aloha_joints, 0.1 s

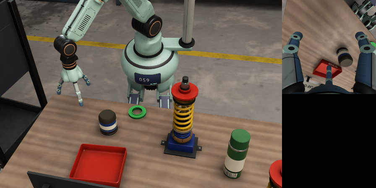R joints 40 20 106 10 47 -136, 345 -301 164, 0 0 -100, 0 100 0, 142, tips 0 -82 147, 71 41 147, -71 41 147. Torso joints 166. Base. Camera 1416 144 1097, -75 -10 -65, -10 99 -4
[0.701, 0.341, 1.844, 0.170, 0.816, -2.380, 1.00, 0.000, -0.082, 0.147, 0.071, 0.041, 0.147, -0.071, 0.041, 0.147, 0.166, 0.000, 0.000, 0.000]

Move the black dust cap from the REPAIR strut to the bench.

[0.703, 0.339, 1.848, 0.172, 0.814, -2.383, 1.00, 0.000, -0.082, 0.147, 0.071, 0.041, 0.147, -0.071, 0.041, 0.147, 0.166, 0.009, -0.007, 0.016]
